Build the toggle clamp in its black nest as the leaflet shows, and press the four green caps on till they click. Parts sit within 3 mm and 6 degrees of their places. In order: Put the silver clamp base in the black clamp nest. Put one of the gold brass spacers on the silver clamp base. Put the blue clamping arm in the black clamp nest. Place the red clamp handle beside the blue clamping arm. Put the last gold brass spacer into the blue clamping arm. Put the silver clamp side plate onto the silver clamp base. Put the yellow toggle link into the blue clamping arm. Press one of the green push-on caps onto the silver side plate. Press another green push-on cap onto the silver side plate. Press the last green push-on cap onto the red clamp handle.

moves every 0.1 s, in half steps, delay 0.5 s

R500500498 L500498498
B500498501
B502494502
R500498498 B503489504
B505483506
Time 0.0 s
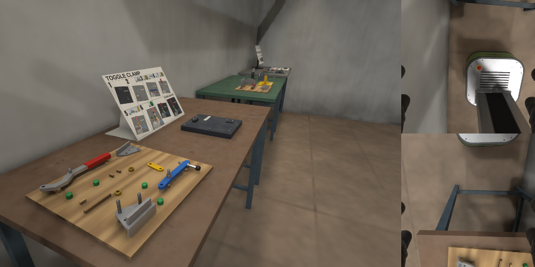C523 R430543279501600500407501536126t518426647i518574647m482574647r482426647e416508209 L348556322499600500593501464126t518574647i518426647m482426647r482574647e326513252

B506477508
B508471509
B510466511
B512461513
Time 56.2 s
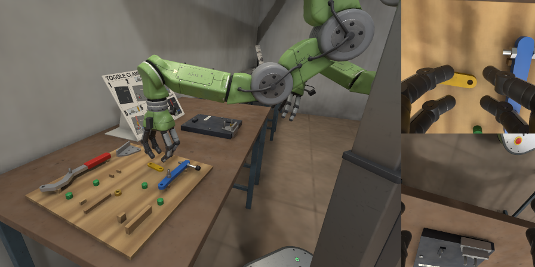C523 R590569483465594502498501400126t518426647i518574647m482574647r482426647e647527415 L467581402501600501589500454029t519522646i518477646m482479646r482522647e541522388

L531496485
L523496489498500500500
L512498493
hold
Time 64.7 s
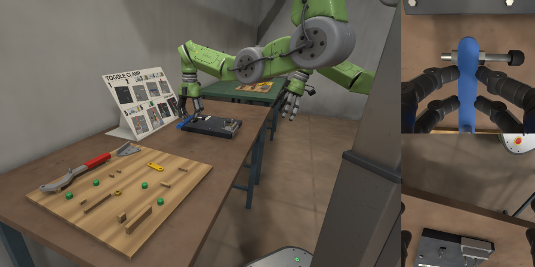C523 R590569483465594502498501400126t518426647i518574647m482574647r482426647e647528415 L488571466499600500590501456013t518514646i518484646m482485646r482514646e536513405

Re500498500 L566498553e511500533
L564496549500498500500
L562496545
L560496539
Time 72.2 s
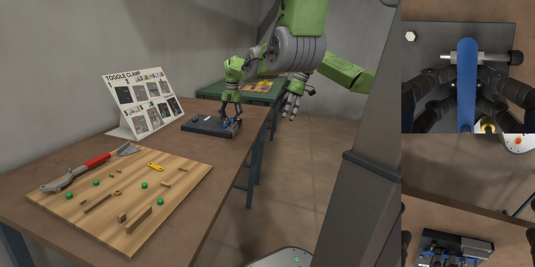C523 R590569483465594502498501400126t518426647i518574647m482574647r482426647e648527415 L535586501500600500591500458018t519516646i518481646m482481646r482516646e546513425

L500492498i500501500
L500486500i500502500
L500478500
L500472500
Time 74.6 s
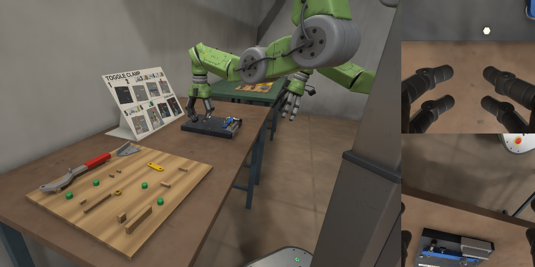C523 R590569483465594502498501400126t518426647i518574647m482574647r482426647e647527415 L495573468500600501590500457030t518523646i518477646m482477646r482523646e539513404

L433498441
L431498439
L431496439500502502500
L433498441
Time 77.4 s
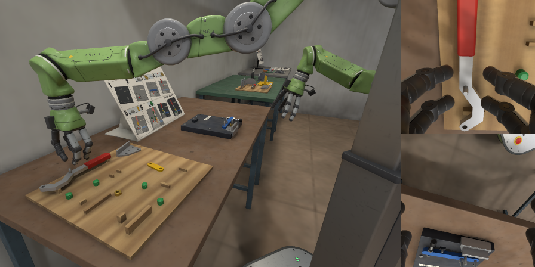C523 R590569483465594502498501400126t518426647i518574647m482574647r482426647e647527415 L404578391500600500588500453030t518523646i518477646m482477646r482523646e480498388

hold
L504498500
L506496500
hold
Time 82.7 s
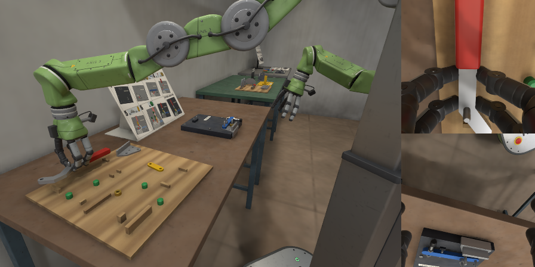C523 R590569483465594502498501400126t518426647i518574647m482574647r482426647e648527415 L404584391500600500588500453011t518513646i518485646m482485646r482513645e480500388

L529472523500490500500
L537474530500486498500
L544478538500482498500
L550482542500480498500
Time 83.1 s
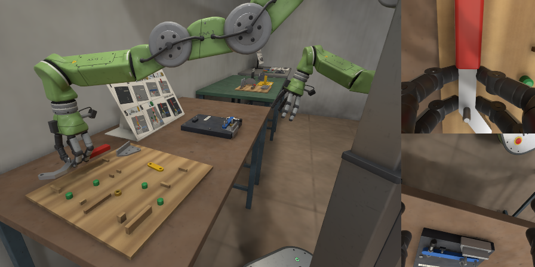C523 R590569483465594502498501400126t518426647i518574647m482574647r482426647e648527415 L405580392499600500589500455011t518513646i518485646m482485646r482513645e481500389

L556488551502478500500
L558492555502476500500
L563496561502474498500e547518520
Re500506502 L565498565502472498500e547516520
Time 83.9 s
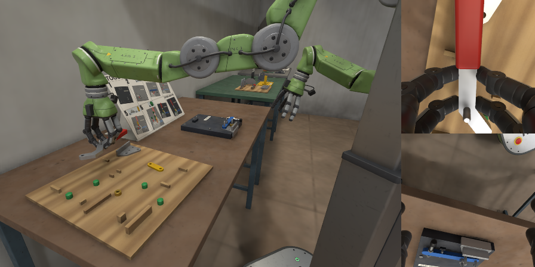C523 R590569483465594502498501400126t518426647i518574647m482574647r482426647e648526415 L422573408499600500598502478011t518513646i518485646m482485646r482513645e498507394

L569500563502470498500
L567498563502470500500
L569498565502470500500r500471484
L571498567502472498500
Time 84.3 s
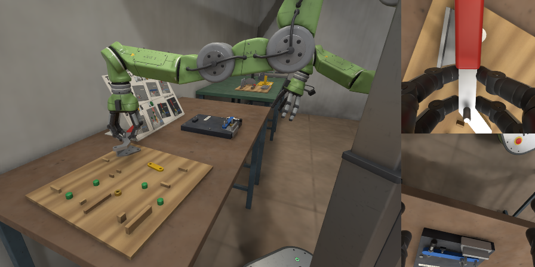C523 R590569483465594502498501400126t518426647i518574647m482574647r482426647e648527415 L436573422499600500600501500011t518513646i518485646m482485646r482513645e509510398

L573498567502472498500
L571496563502472498500
L569496563502470500500
L567496563502470500500
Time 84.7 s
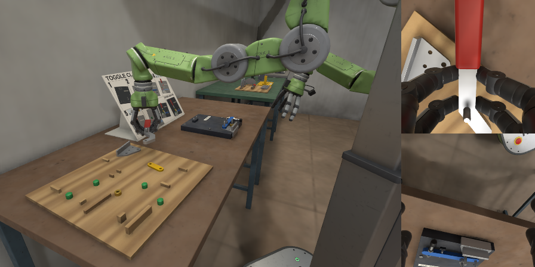C523 R590569483465594502498501400126t518426647i518574647m482574647r482426647e648527415 L450574436498600501598501521011t518513646i518485646m482485646r482513645e519511401

L567498563502472500500
L567496563502472498500e517498517
L567498563502472498500
L563498565502470500500
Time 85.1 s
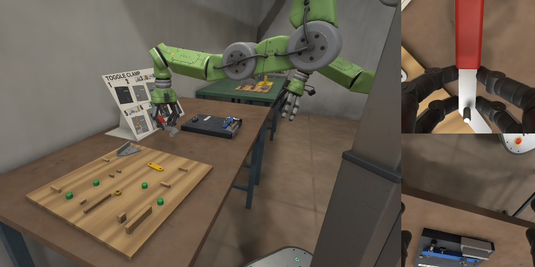C523 R590569483465594502498501400126t518426647i518574647m482574647r482426647e648527415 L467573451498600501590501543011t518513646i518485646m482485646r482513645e529509404

L565498565502470500500
L565498565502472500500
L563496561502474500500
L562496557502474500500
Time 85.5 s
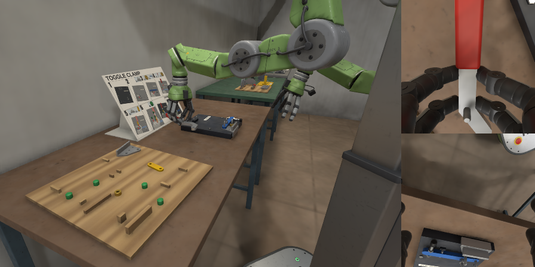C523 R590569483465594502498501400126t518426647i518574647m482574647r482426647e648527415 L479574463498600501581501559011t518513646i518485646m482486646r482513645e532509406

L556494551502476500500
L550494544502480500500
L544496538502482500500
L541500534500484500500
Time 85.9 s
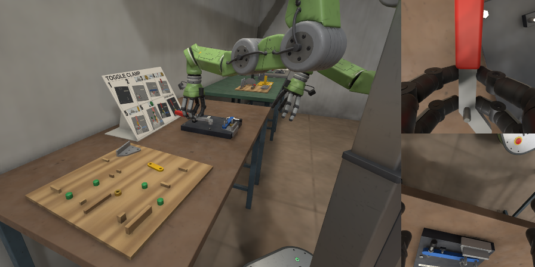C523 R590569483465594502498501400126t518426647i518574647m482574647r482426647e648527415 L492574477498600501567501575011t518513646i518485646m482486646r482513645e535507411

L535500530500486500500
L531500527502488500500
L525502521502490500500
L519502515502492500500
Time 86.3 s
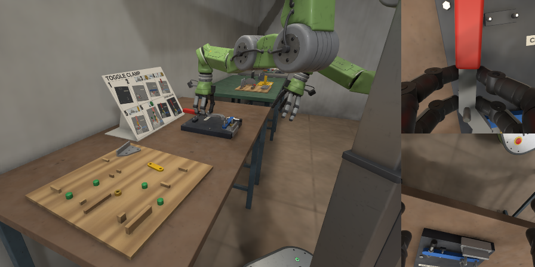C523 R590569483465594502498501400126t518426647i518574647m482574647r482426647e648527415 L504574488497600501553501585011t518513646i518485646m482486646r482513645e537505417

L512500509
L508502504500498500500
L504500500500498500500
hold
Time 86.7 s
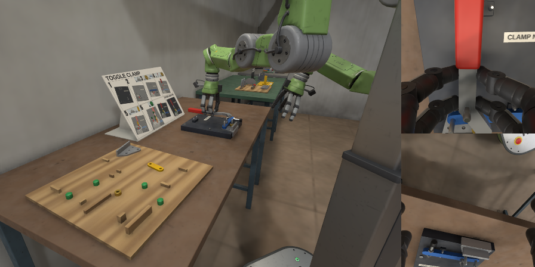C523 R590569483465594502498501400126t518426647i518574647m482574647r482426647e648527415 L511574494497600500544501590011t518513646i518485646m482486646r482513645e538504421

Lt500477487m500531483r500472485
hold
hold
hold
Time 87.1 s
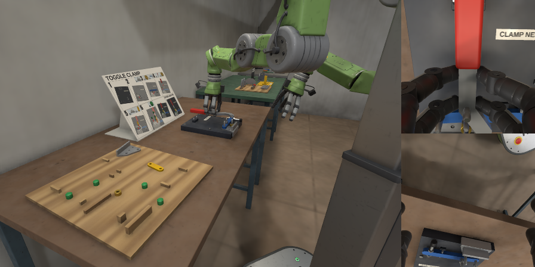C523 R590569483465594502498501400126t518426647i518574647m482574647r482426647e648527415 L513576496497600500542501591011t518513646i518485646m482486646r482513645e539504423

L500498498
hold
hold
L500496498
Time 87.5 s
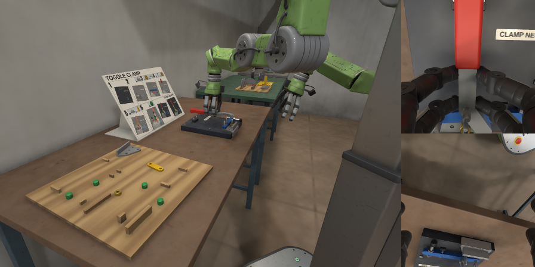C523 R590569483465594502498501400126t518426647i518574647m482574647r482426647e648527415 L513575496497600500541501591011t518513646i518485646m482485646r482513645e539504423

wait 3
L500498498
L500500496
L500502496
L502502498
L502502498
hold
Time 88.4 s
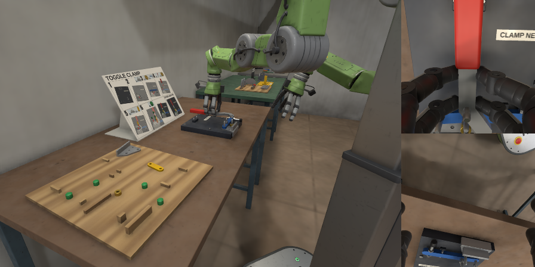C523 R590569483465594502498501400126t518426647i518574647m482574647r482426647e648527415 L513576496497600500541501591011t518513646i518485646m482485646r482513645e539504423

hold
hold
hold
L502498498
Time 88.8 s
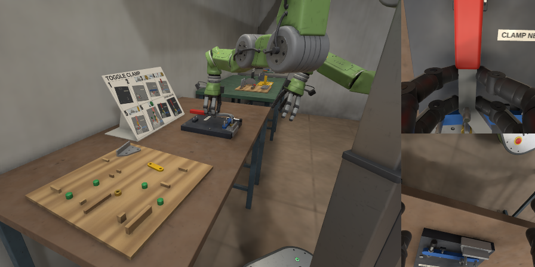C523 R590569483465594502498501400126t518426647i518574647m482574647r482426647e648527415 L513577496497600500541501591011t518513646i518485646m482485646r482513645e539504423

hold
L500500498
L500500498
L500500498i500533481r500472486
L502500498
hold
L502500498
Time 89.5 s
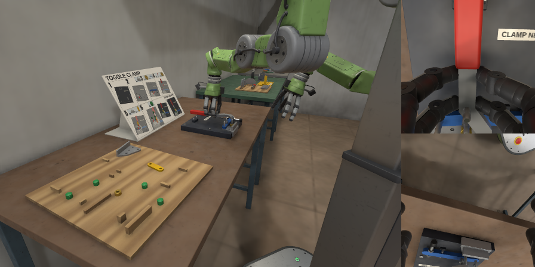C523 R590569483465594502498501400126t518426647i518574647m482574647r482426647e648527415 L513577496497600500541501591011t518513646i518485646m482485646r482513645e539504423

L500502498
L500502498
L500502498
L500504498
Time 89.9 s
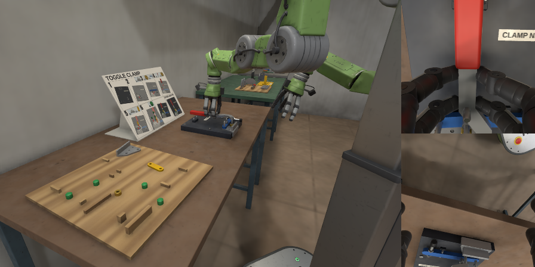C523 R590569483465594502498501400126t518426647i518574647m482574647r482426647e648527415 L513578496497600500541501591011t518513646i518485646m482485646r482513645e539505423

L500506498
L500506500502502500500
L500504500
L500504498
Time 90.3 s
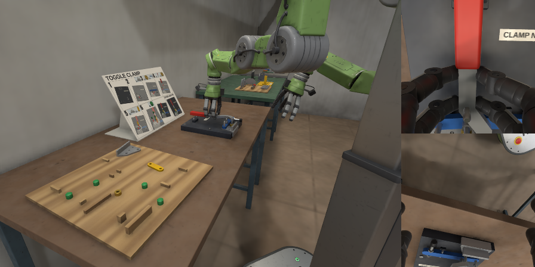C523 R590569483465594502498501400126t518426647i518574647m482574647r482426647e648527415 L513579496498600500541501591011t518513646i518485646m482486646r482513646e539505423

L500504498
L500506498
L500504498
L500506498
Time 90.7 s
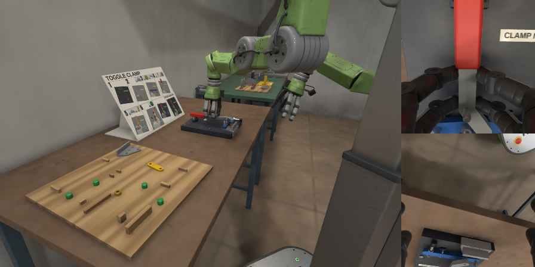C523 R590569483465594502498501400126t518426647i518574647m482574647r482426647e648527415 L513581496498600501542500591011t518513646i518485646m482486646r482513646e539506423

L500506496
L500504496
L500502498
L500500498
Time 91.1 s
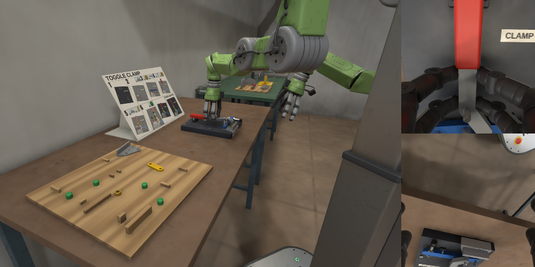C523 R590569483465594502498501400126t518426647i518574647m482574647r482426647e648527415 L513582496498600501542500591011t518513646i518485646m482486646r482513646e539506424

L500500496
hold
hold
L500502496t500488495i500518492m500517493r500485494
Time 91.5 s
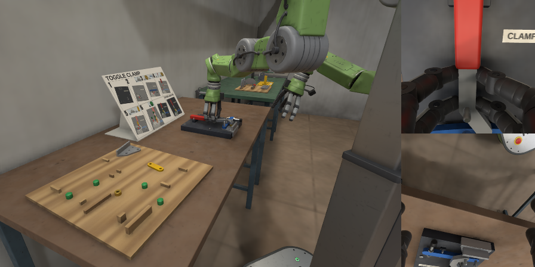C523 R590569483465594502498501400126t518426647i518574647m482574647r482426647e648527415 L513584496498600501542500591011t518513646i518485646m482486646r482513646e539507423

Lt500499500i500501500m500501500r500499500
Lt500501500i500499500m500499500r500501500
L500502498t500501500i500498500m500498500r500501500
L500502498t500501500i500498500m500498500r500501500
Lt500502500i500498500m500498500r500502500
Lt500506499i500495500m500495500r500505500
Lt500507499i500496500r500506500
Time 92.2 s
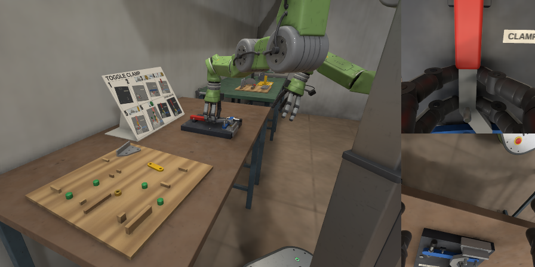C523 R590569483465594502498501400126t518426647i518574647m482574647r482426647e648527415 L513584496498600501542500591013t518514646i518485646m482485646r482514646e538507423

Lt500504500r500504500
hold
L500494498
L500490500
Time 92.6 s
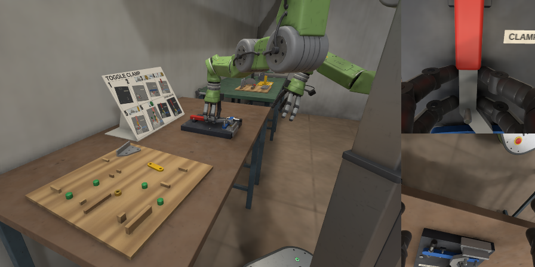C523 R590569483465594502498501400126t518426647i518574647m482574647r482426647e648527415 L513584496498600501542500591018t518516647i518482646m482483646r482517646e538507423

L502482498
L502474498
L500466496e500492498
L496462494e498490498
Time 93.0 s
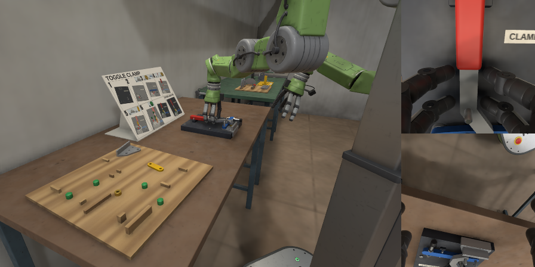C523 R590569483465594502498501400126t518426647i518574647m482574647r482426647e648527415 L513584496498600501542500591028t518522646i518478646m482478646r482522646e539507423

L487466483e496492492
L471474471498498500500e493496484
L458482458
L450488450
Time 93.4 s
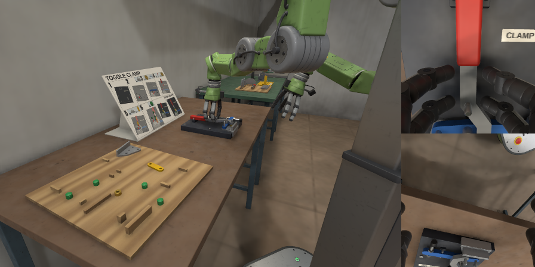C523 R590569483465594502498501400126t518426647i518574647m482574647r482426647e648527415 L513581496497600501542500591027t518522646i518478646m482478646r482522646e539506423

L445492441
L439496435
Re500498500 L437500431500498500500e490518465
L439500431e489520467
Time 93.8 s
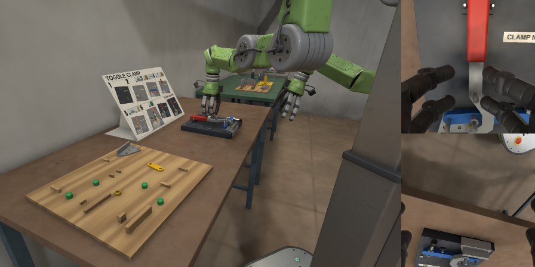C523 R590569483465594502498501400126t518426647i518574647m482574647r482426647e648527415 L510574493497600501541500591027t518522646i518478646m482478646r482522646e538505420

L443500429e493514470
L449500426498500500500
L451502424498498500500
L451500422
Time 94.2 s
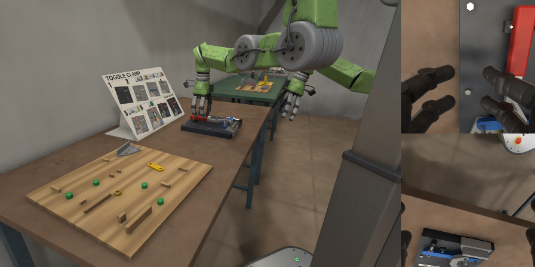C523 R590569483465594502498501400126t518426647i518574647m482574647r482426647e648527415 L496573479498600501541500591027t518522646i518478646m482478646r482522646e536506411

L450498420
L450498418
L452500416498498500500
L456500416
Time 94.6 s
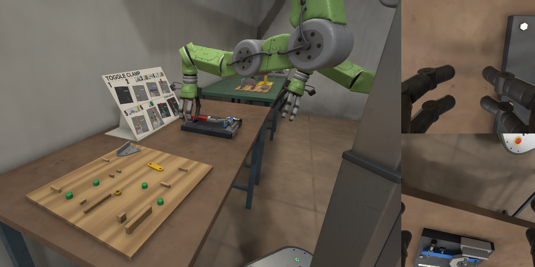C523 R590569483465594502498501400126t518426647i518574647m482574647r482426647e648527415 L486573466498600501540500592027t518522646i518478646m482478646r482522646e535508406

L458498418
L460498418
L460496416
L462498414498498500500
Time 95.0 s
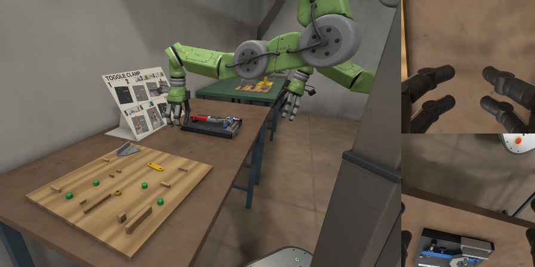C523 R590569483465594502498501400126t518426647i518574647m482574647r482426647e648527415 L475573450499600501540500592027t518522646i518478646m482478646r482522646e535509400

L466500414
L468500412
L472500413
L474498411498498502500
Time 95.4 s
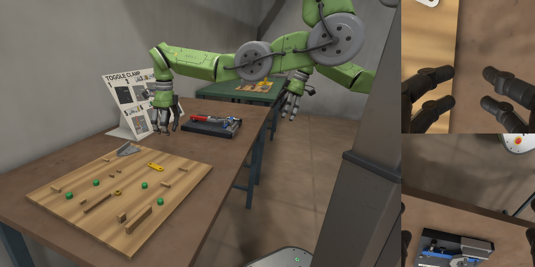C523 R590569483465594502498501400126t518426647i518574647m482574647r482426647e647527415 L465573433499600501539500592027t518522646i518478646m482478646r482522646e533509396

L478498411
L480498413
L482498413500498500500
L482500411
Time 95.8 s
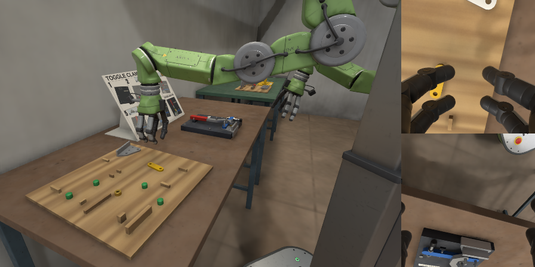C523 R590569483465594502498501400126t518426647i518574647m482574647r482426647e648527415 L458573415499600500538500592027t518522646i518478646m482478646r482522646e531510392

L484504413
L488508417
L491514426
L493518438498498500500
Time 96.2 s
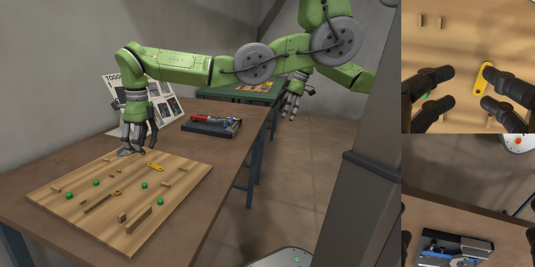C523 R590569483465594502498501400126t518426647i518574647m482574647r482426647e647527415 L452573396499600500537500593027t518522646i518478646m482478646r482522646e529510388

L494524452
L498528466
L499530478
L500528490498500502500
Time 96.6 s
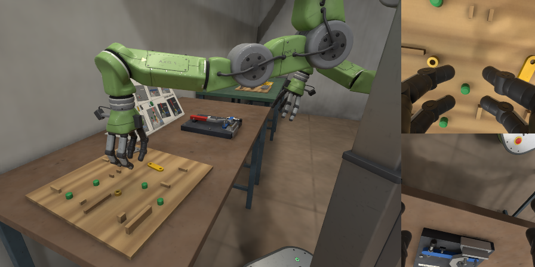C523 R590568483465594502498501400126t518426647i518574647m482574647r482426647e648527415 L449574378500600501536500593027t518522646i518478646m482478646r482522646e525511384

L502522496
L504514500
L504508500
hold
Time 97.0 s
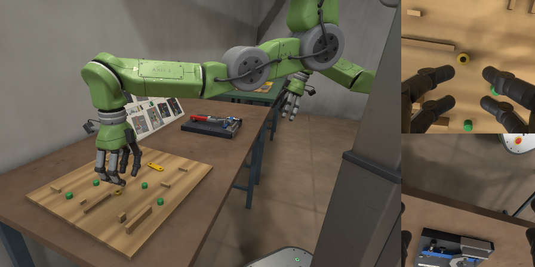C523 R590568483465594502498501400126t518426647i518574647m482574647r482426647e648527415 L447579367500600500536500593027t518522646i518478646m482478646r482522646e522512381

hold
hold
hold
hold
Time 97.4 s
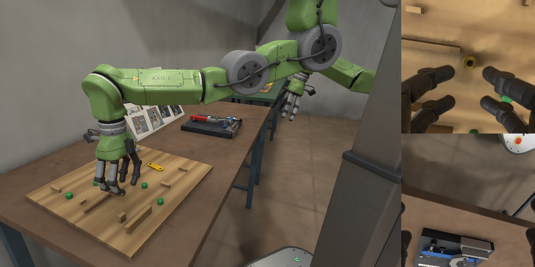C523 R590568483465594502498501400126t518426647i518574647m482574647r482426647e648527415 L447585366500600499536501593027t518522646i518478646m482478646r482522646e522515380

L502498502
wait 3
L502500500
L502504500
L502508500
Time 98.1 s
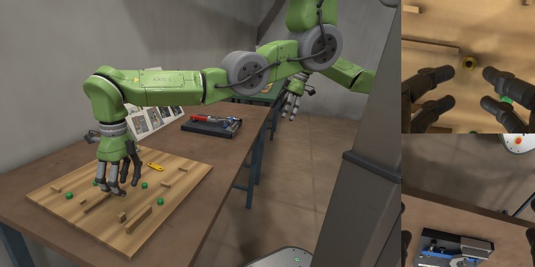C523 R590568483465594502498501400126t518426647i518574647m482574647r482426647e647527415 L447585366499600499536501593027t518522646i518478646m482478646r482522646e522515380

L502510500
L500510502
L500512502
L500512500
L502510500
L502508500
